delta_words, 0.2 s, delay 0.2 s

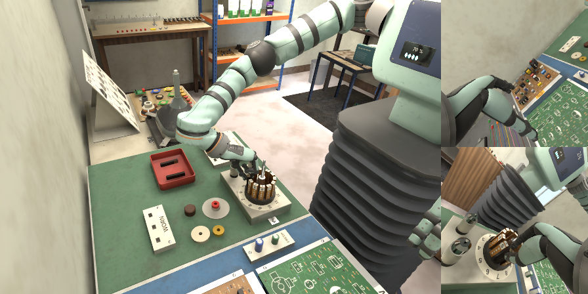R 83 469 513, 26 97 -3, 96 -26 -9, 0, tips 13 30 105, 14 47 105, 6 37 58. L 263 246 187, 0 100 0, 90 0 43, 81, tips 13 10 103, 18 -89 104, 3 -90 105. Base. Camera 562, 1 59 81, 100 -2 0

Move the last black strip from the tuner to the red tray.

R up 43 open 1t500505499i501495498m500500500 L right 0 B500500500
